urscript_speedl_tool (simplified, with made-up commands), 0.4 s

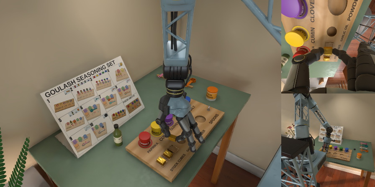R 100 596 554, -1 98 -19, 82 -10 -57, 24, tips 0 -25 176, 30 104 173, 0 23 178, -30 95 176. Camera 686, -3 58 82, 100 5 0

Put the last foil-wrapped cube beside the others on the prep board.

speedl(in_tool([-0.007, 0.013, 0.052, 0.02, -0.04, 0.20]), a=5)
rq_move(240)
set_thumb([0.000, 0.000, 0.000])
set_index([0.000, 0.000, 0.000])
set_middle([0.000, 0.000, 0.000])
set_ring([0.000, 0.000, 0.000])
